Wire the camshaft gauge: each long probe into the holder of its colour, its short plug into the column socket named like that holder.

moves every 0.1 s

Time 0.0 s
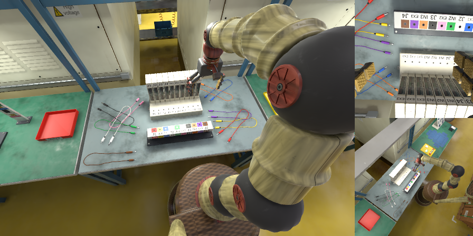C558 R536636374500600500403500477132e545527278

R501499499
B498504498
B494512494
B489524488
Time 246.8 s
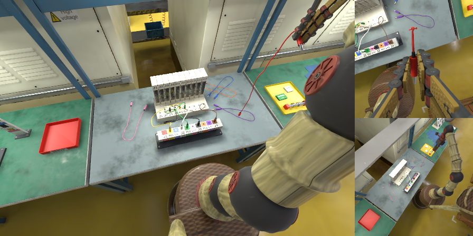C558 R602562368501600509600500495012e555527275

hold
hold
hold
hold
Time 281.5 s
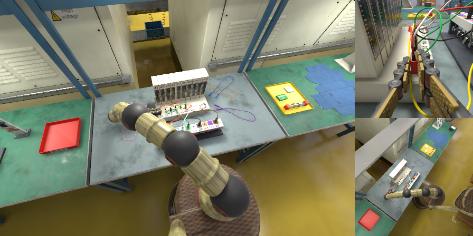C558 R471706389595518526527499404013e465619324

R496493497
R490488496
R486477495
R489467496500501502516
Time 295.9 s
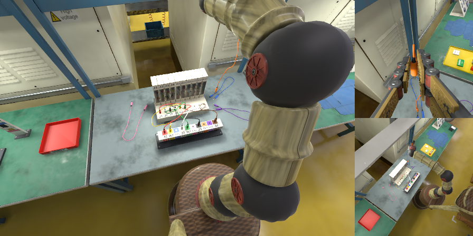C558 R574582434563548561567505426012e543531289

R511491494496500509500
R516486493496499508500
R521480492496498508500
R526477490496499508500
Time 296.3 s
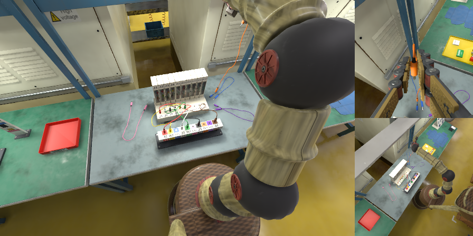C558 R579578432557559557567508426012e546529287

R528476489496499507500
R529477489496499507500
R529479490495499507500
R526491490495499507500
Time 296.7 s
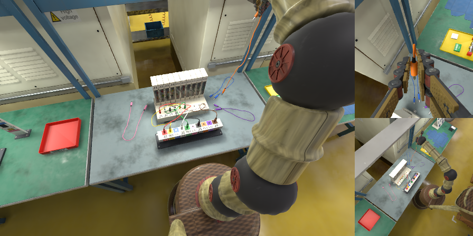C558 R590569429549568555567511427012e549528286

R520504491495499508500
R511512493495499509500
R503511495494499510500
R499509496493499510500
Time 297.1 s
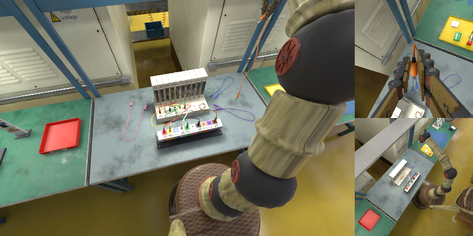C558 R597572426537579549567514427012e552528289

R498506496493500510500
R498505496493502510500
R497505497493503511500
R497504498493505510500
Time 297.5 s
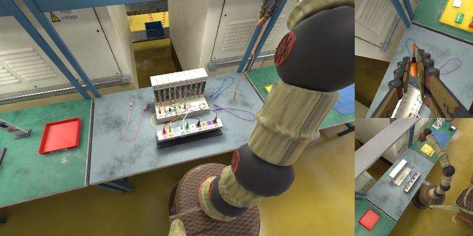C558 R596574425527587542564516425012e555530296

R497505499493506509500
R496505500494508507500
R496505500496509506500
R495507500497509505500
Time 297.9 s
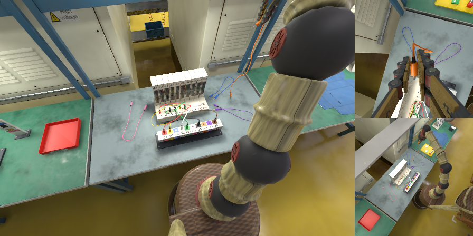C559 R595578425519593530553516417012e557534304

R495509500497509504500
R493517499497511504500
R490524499498512503500
R486532496498514502500
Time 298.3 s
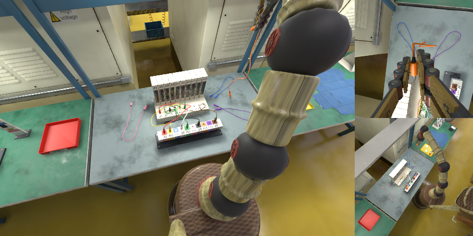C559 R593585426518595524539515409012e557536308

R481534493498515501500
R475537489498517501500
R469537485499519501500
R462535480499522500500
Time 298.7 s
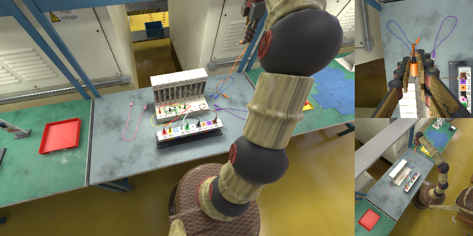C559 R585598423521596518520513403012e553536306

R455530475498524498500
R450528472497527497500
R448528471496529497500
R450528471496531496500
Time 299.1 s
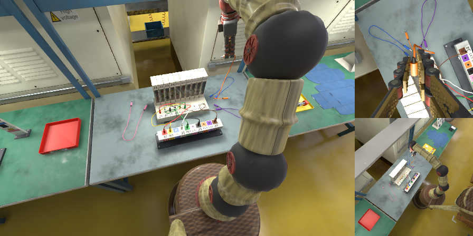C558 R568611414529596507486511402012e546535305

R453527472495533495500
R458527474494534494500
R462526475492534495500
R467524476491534495500
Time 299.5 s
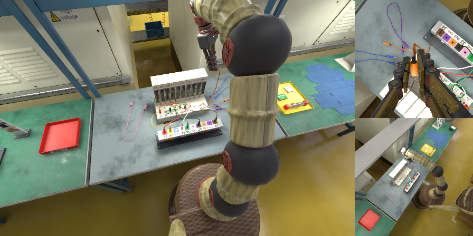C558 R549623403535593486445508417012e539540312

R471522477490534495500
R475521475489534496500
R477520473489533497500
R480518471488533498500
